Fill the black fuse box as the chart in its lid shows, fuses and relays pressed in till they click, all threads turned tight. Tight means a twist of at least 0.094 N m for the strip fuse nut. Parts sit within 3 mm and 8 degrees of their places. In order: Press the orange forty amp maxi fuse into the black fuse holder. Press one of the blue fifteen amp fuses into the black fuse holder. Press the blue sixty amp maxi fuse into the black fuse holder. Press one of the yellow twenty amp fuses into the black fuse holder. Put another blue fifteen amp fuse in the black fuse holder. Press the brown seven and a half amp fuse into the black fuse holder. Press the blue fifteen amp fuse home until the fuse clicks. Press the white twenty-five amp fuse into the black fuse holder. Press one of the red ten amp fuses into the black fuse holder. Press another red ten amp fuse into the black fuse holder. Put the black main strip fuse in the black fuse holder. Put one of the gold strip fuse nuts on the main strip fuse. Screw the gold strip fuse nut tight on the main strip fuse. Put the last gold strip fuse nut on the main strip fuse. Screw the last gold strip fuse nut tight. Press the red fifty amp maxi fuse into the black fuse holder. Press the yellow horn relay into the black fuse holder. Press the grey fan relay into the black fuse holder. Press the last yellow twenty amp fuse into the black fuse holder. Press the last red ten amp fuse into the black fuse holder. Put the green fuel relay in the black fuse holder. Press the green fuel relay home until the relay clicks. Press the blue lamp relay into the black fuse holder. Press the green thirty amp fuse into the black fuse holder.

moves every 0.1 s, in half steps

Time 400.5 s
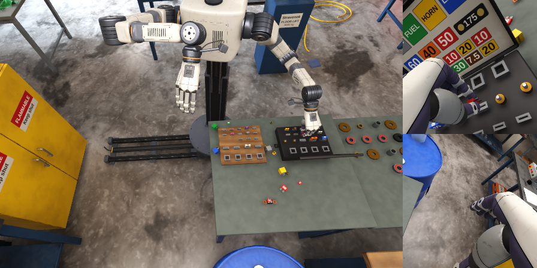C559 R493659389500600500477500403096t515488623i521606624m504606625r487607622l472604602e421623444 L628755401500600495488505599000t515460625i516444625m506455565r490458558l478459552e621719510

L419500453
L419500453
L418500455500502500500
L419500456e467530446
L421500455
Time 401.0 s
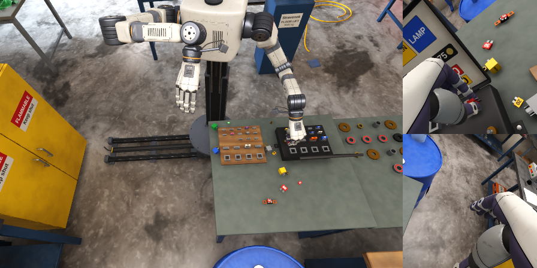C559 R493659389500600500477500403096t515488623i521606624m504606625r487607622l472604602e421623444 L607755388500600495488505599000t515460625i516444625m506455565r490458558l478459552e615727496

L419500453
L421500455500502500500
L419500456
L418500455
L418500455
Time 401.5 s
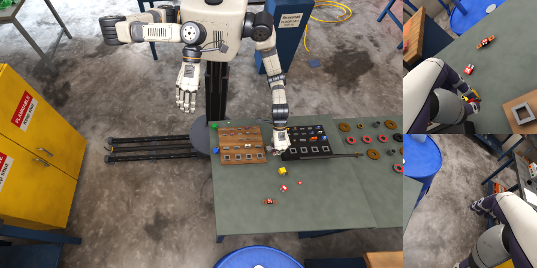C559 R493659389500600500477500403096t515488623i521606624m504606625r487607622l472604602e421623444 L585755376500600495489505599000t515460625i516444625m506455565r490458558l478459552e604733480

L421500455500502500500
L421500455
L421500455497502500500
L424512457
L428528461500502500500
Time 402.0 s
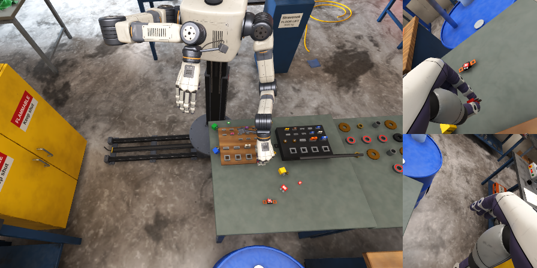C559 R493659389500600500477500403096t515488623i521606624m504606625r487607622l472604602e421623444 L564757364500600495491505599000t515460625i516444625m506455565r490458558l478459552e591735465

L449556473
L473576485
L493584496
L500574500499502502500
L502558501
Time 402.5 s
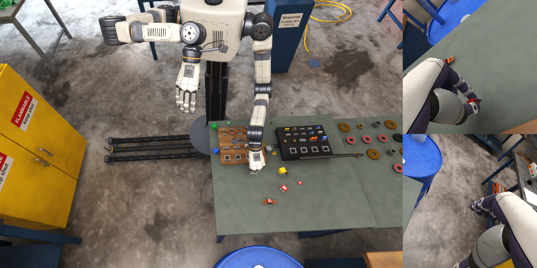C559 R493659389500600500477500403096t515488623i521606624m504606625r487607622l472604602e421623444 L559775361500600495492505600000t515460625i516444625m506455565r490458558l478459552e584737465

L500536500
L500518500
L500506500
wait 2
L502500501
Lt501494498i501506498m500500499r500499500
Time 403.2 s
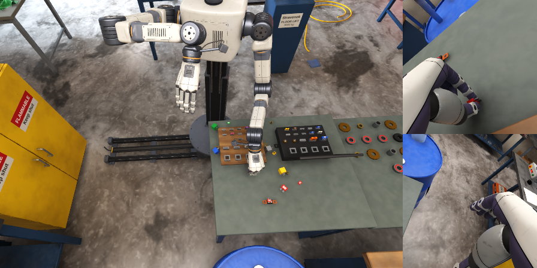C559 R493659389500600500477500403096t515488623i521606624m504606625r487607622l472604602e421623444 L559779361500600495492505600000t515460625i516444625m506455565r490458558l478459552e584737466

Lt500498499i500502499r500499500
L501500498t500501500i500499500m500500501r500501500
Lt500503500i500497500m500500501r500501500
Lt500505500i499495500
Lt500508500i499493500m500501503r500500503l500501502
Lt500506500i499497500m500502504r500500504l501503503
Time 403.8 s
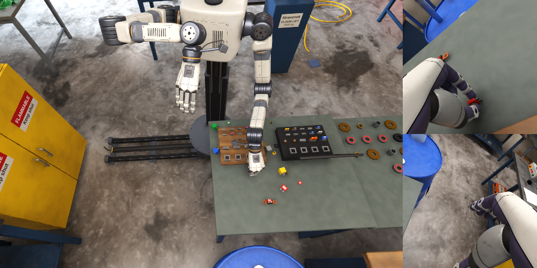C559 R493659389500600500477500403096t515488623i521606624m504606625r487607622l472604602e421623444 L559779360500600495492505600003t515466625i515439625m507455567r490459558l478459552e584737466

Lt500503500i500499500m500500503r500501503l501503504
L500498500m500500502r500500502l501502503
L502482501499500502500m500500502r500500502l500500502
L504466501499500507500m500500502r500500502l500500502
L516470500501500527500m500500502r500500502
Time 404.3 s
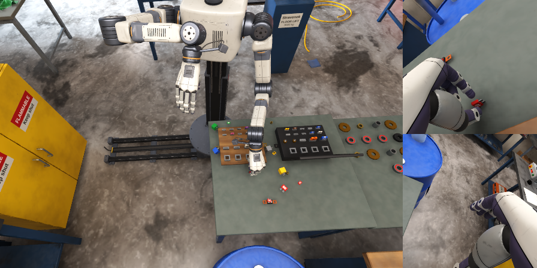C559 R493659389500600500477500403096t515488623i521606624m504606625r487607622l472604602e421623444 L559775361498600494492505600006t515469625i515438625m507456571r490459563l479462557e585737466

L527480502500500547500m500500502r500500502l500500502
L534488503500500560500m500500502r500500502
L537490502499500564500m500500502
L536492501499500564500l500499501
L533492501500500560500
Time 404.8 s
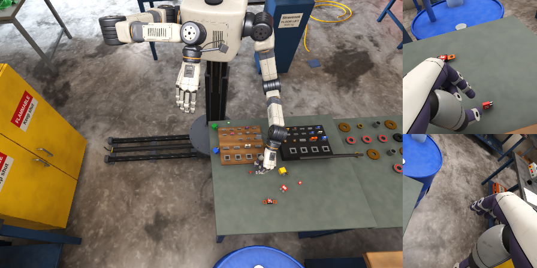C559 R493659389500600500477500403096t515488623i521606624m504606625r487607622l472604602e421623444 L566771361450586493490502600006t515469625i515438625m507457574r490459565l479461559e597734470

L524500499500498547500
L514508499500498531500
L506508499500500516500
hold
hold
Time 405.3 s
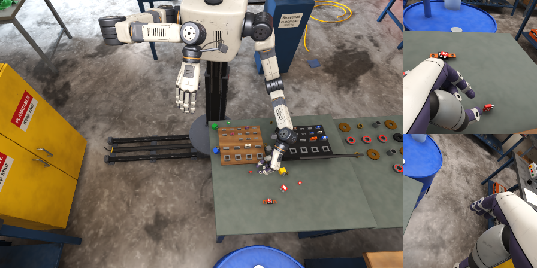C559 R493659389500600500477500403096t515488623i521606624m504606625r487607622l472604602e421623444 L569771361430571493490500599006t515469625i515438625m507457574r490459566l478461560e599734471

L499500502500500500500
hold
L493506499
L478514498500502500500
L467522496
L460528495500502500500
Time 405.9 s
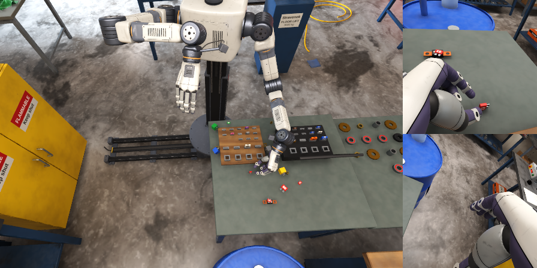C559 R493659389500600500477500403096t515488623i521606624m504606625r487607622l472604602e421623444 L565774361430571493490500600006t515469625i515438625m507457574r490459566l478461560e597734470

L467530496
L483528499500502500500
L497518500
L502508501
hold
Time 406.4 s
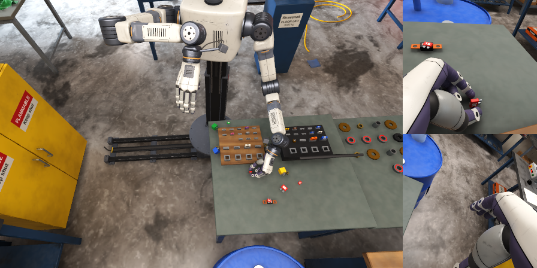C559 R493659389500600500477500403096t515488623i521606624m504606625r487607622l472604602e421623444 L561780360429571494492500600006t515469625i515438625m507457574r490459566l478461560e594735468

hold
Lt500494500i500505500
hold
Lt500494500i500505500
Lt500494500i500505500
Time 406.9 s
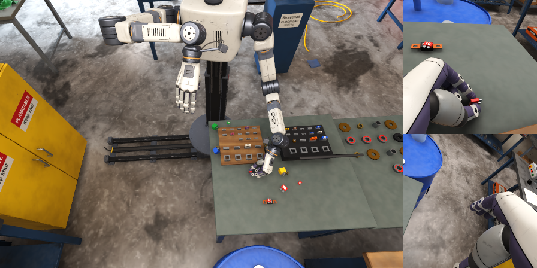C559 R493659389500600500477500403096t515488623i521606624m504606625r487607622l472604602e421623444 L561780360429571494492500600000t515463625i516443626m507456574r490459566l478461560e594735468

Lt500495500i500505500
Lt500497500
Lt501495498i501506498l500500499
Lt501490496i502510496m500500497r500500497l501500497
Lt501486494i502513494
Li502512495m500500497r500500497
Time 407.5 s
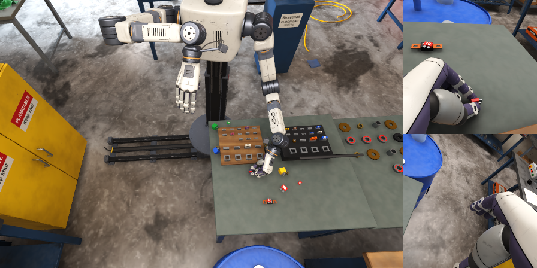C559 R493659389500600500477500403096t515488623i521606624m504606625r487607622l472604602e421623444 L561780360430571494492500600000t515461624i516445625m507456572r490459563l479461557e594735468

L500496500t501486495i502513495m500500497r500500497l501500498
L500486500m500500497l500500498
L500474500m500500497r500500497l500500498
L500464500m500500497r499500497l500500498
L500470500
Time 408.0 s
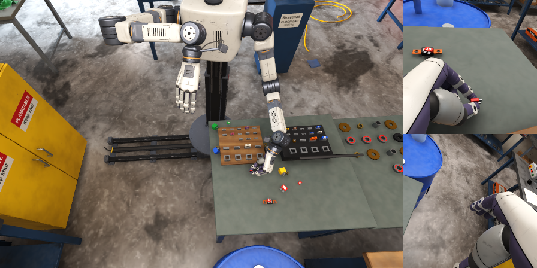C559 R493659389500600500477500403096t515488623i521606624m504606625r487607622l472604602e421623444 L561775360430571494492500600000t515460624i516445625m507456567r490460559l479461554e595735469

L500484500t502486495m500500497r500499497l500499498
hold
hold
Lm500499498r499499499l500499499
L501498506500500497500
L504494514499500486500
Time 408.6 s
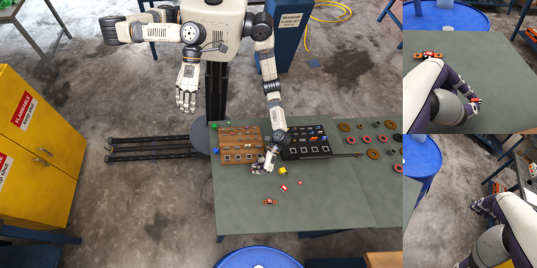C559 R493659389500600500477500403096t515488623i521606624m504606625r487607622l472604602e421623444 L561773361430571494492500600000t515460624i516445625m507455563r490458556l478459552e596735470

L505490525500500474500r500498499l500499499
L506486534500498466500
L508484540499498460500
L510482542499500457500e497506534
L510482542499500455500e493506530
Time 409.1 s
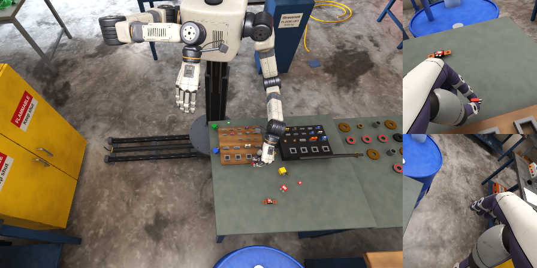C559 R493659389500600500477500403096t515488623i521606624m504606625r487607622l472604602e421623444 L564770370456589493491503600000t515460624i516445625m507455563r490457556l478458551e598735478

L510484542499498455500
L508486546500498453500
L510484547500498450500
L510484547500498450500
L510486547500498450500
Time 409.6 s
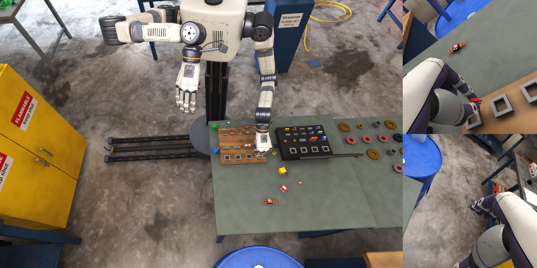C559 R493659389500600500477500403096t515488623i521606624m504606625r487607622l472604602e421623444 L568766382498600493491507599000t515460624i516445625m507455563r490457556l478458551e595737486

L510488547501498449500
L510486547499500448500
L508490546499500448500
L508496543499498448500
L506510534498498449500
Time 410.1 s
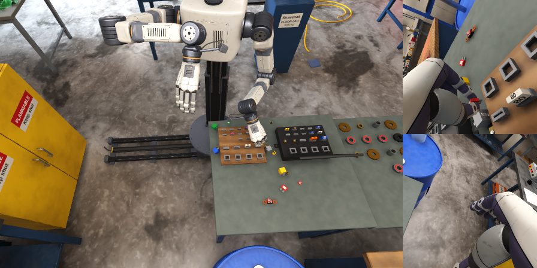C559 R493659389500600500477500403096t515488623i521606624m504606625r487607622l472604602e421623444 L572762395545589493494511599000t515460624i516445625m507455563r490457556l478458551e593737491

L502532520498498449500e487504497
L499542507499498457500e486504488
L497542500500498472500t503487496
L498532499500500484500
L500516500
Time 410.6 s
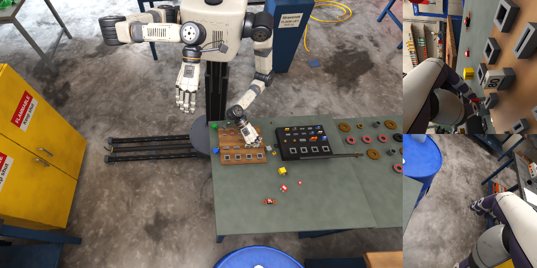C559 R493659389500600500477500403096t515488623i521606624m504606625r487607622l472604602e421623444 L573771397571570493497512599000t515460624i516445625m507455563r490457556l478458551e590738490

hold
hold
hold
L500504500503500503500
L500510500506502502500
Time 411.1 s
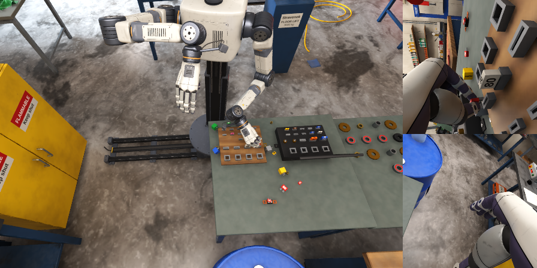C559 R493659389500600500477500403096t515488623i521606624m504606625r487607622l472604602e421623444 L573771397571571494497512599000t515460625i516445625m507455563r490457556l478458551e590738490

L500512500
L500510500
hold
hold
hold
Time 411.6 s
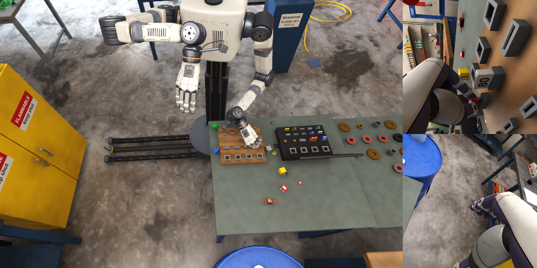C559 R493659389500600500477500403096t515488623i521606624m504606625r487607622l472604602e421623444 L573773397570571494498510599000t515460625i516445625m507455563r490457556l478458551e590738490

L500504500
L500506500t502490497i502510497
Lt501497499i501504499
L500502500t500501500i500499500
Lt500503500i499497500
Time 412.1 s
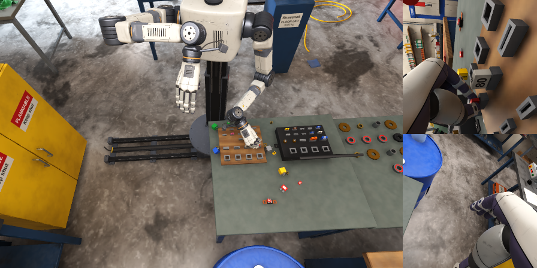C559 R493659389500600500477500403096t515488623i521606624m504606625r487607622l472604602e421623444 L573774397570571494498510599000t515462625i516444626m507455563r490457556l478458551e590738490

Lt500505500i499495500
Lt500508499i499493499m500502503r500502504l501502502
Lt500506500i500496500m500503505r500501503l500501503
Lt500503500i500498500m500501507r500502507l501502506
L500496500m500500504r500501504l500501503
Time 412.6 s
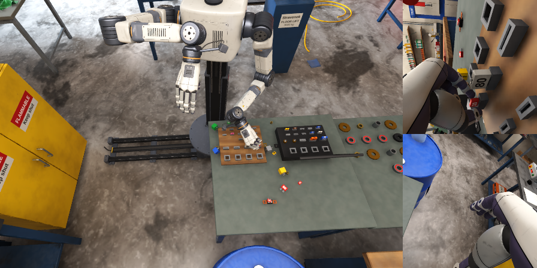C559 R493659389500600500477500403096t515488623i521606624m504606625r487607622l472604602e421623444 L573774397570571494498510599006t515469625i516438626m507457569r490459561l478460555e590738490

L500482500500500503500m500500503l501502503
L503466500501500508500m499500502r500500502l501501503
L508464499501500527500m499500502
L514472499500500547500m500500502r500500502
L518476500501500558500m500500502r500500502
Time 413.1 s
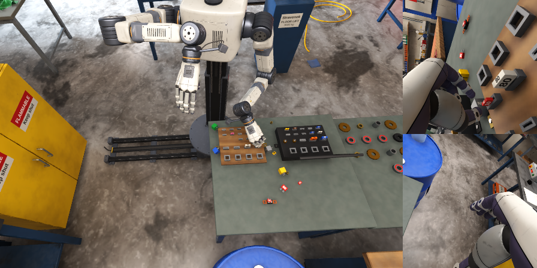C559 R493659389500600500477500403096t515488623i521606624m504606625r487607622l472604602e421623444 L574768397551586494496509600006t515469625i516438626m506458572r490459564l479461559e593737493

L518478500503500562500m500499502l500500501e548482524
L518480500501500561500r500501501e550480524
L517484498501500558500m500499501r500501501
L511492499500500547500
L508502499500500531500
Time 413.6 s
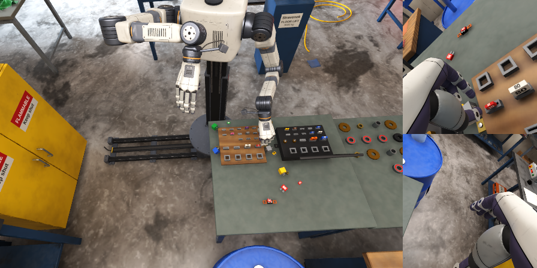C559 R493659389500600500477500403096t515488623i521606624m504606625r487607622l472604602e421623444 L576764397504600494492506600007t515469625i516438626m506457574r490460566l479461560e604732499

L504508501
hold
L497502500500500500500
hold
L500500500
hold
